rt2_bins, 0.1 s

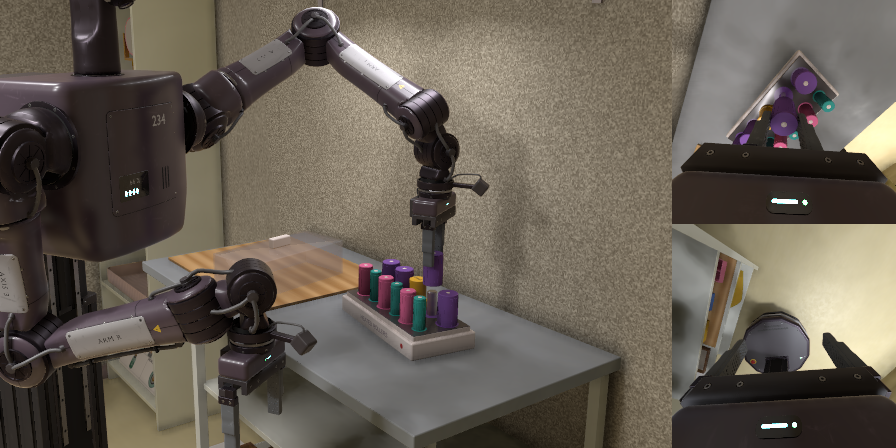R 377 -93 39, 0 0 -100, 0 -100 0, 110. L 477 417 161, 0 0 -100, -5 -100 0, 37. Base. Camera 917 -984 605, -40 88 -25, 91 42 0

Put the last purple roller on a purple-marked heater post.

0 128 128 128 128 128 128 0 128 128 125 128 128 128 190 128 128 128
